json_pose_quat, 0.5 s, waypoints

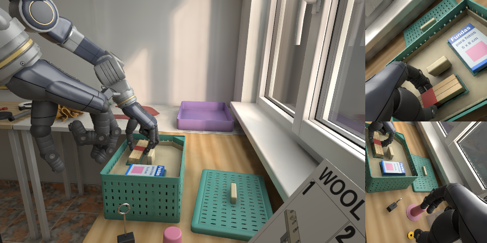R 402 -220 253, 0 0 -100, 71 71 0, 38, tips 15 20 124, 24 73 126, 7 73 125, -10 40 66, -22 39 60. L 400 132 109, -15 0 -99, -99 -1 15, 25, tips 15 -25 124, 24 -65 125, 6 -66 125, -10 -43 56, -22 -41 51. Base. Camera 560 -504 403, -5 95 -30, 100 6 2
{"right": {"position": [0.402, -0.220, 0.253], "rotation": [0.002, -0.384, -0.923, 0.001], "gripper": 0.038, "thumb": [0.015, 0.020, 0.124], "index": [0.024, 0.073, 0.126], "middle": [0.007, 0.073, 0.125], "ring": [-0.010, 0.040, 0.066], "little": [-0.022, 0.039, 0.060]}, "left": {"position": [0.400, 0.132, 0.109], "rotation": [0.053, 0.709, -0.701, -0.053], "gripper": 0.025, "thumb": [0.015, -0.025, 0.124], "index": [0.024, -0.065, 0.125], "middle": [0.006, -0.066, 0.125], "ring": [-0.010, -0.043, 0.056], "little": [-0.022, -0.041, 0.051]}, "base": [0.000, 0.000, 0.000]}

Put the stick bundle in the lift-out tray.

{"right": {"rotation": [0.000, -0.378, -0.926, -0.001], "little": [-0.021, 0.039, 0.060]}, "left": {"position": [0.400, 0.132, 0.110], "rotation": [0.055, 0.709, -0.701, -0.054], "gripper": 0.034, "thumb": [0.015, -0.020, 0.125], "index": [0.024, -0.070, 0.125], "middle": [0.006, -0.071, 0.125], "ring": [-0.010, -0.042, 0.056], "little": [-0.021, -0.041, 0.052]}, "base": [0.000, 0.001, 0.000]}
